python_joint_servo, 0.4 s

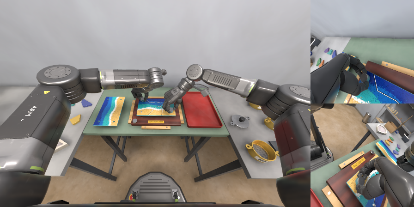R joints 87 37 -91 88 120 -69 -68, 448 -90 74, -1 0 -100, -36 93 0, 17, tips 15 30 124, 24 61 125, 6 63 125, -10 42 56, -22 42 51. L joints 94 13 -102 85 63 -101 125, 535 77 75, 0 0 -100, -59 -80 0, 18, tips 15 -29 125, 24 -62 125, 7 -61 126, -10 -43 56, -22 -42 51. Torso joints 298. Base. Head 0 46. Camera 92 -1 526, 66 0 -75, 0 -100 0
right.servo_j([1.523, 0.644, -1.590, 1.532, 2.102, -1.210, -1.181])
right.gripper.move(0.017)
right.move_thumb(0.015, 0.030, 0.124)
right.move_index(0.024, 0.061, 0.125)
right.move_middle(0.006, 0.063, 0.125)
right.move_ring(-0.010, 0.042, 0.056)
right.move_little(-0.022, 0.042, 0.051)
left.servo_j([1.648, 0.226, -1.773, 1.481, 1.100, -1.762, 2.178])
left.gripper.move(0.018)
left.move_thumb(0.015, -0.029, 0.125)
left.move_index(0.024, -0.062, 0.125)
left.move_middle(0.007, -0.061, 0.126)
left.move_ring(-0.010, -0.043, 0.056)
left.move_little(-0.022, -0.042, 0.051)
torso.move(0.298)
base.move(0.000, 0.000, 0.000)
head.move(0.000, 0.806)

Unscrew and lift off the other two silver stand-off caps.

right.servo_j([1.537, 0.677, -1.580, 1.580, 2.104, -1.218, -1.158])
right.gripper.move(0.002)
right.move_thumb(0.015, 0.045, 0.119)
right.move_index(0.022, 0.054, 0.123)
right.move_middle(0.006, 0.056, 0.123)
right.move_ring(-0.011, 0.042, 0.056)
left.servo_j([1.692, 0.356, -1.794, 1.632, 1.011, -1.552, 1.875])
left.gripper.move(0.003)
left.move_thumb(0.015, -0.042, 0.121)
left.move_index(0.023, -0.057, 0.124)
left.move_middle(0.006, -0.054, 0.123)
left.move_little(-0.021, -0.041, 0.051)
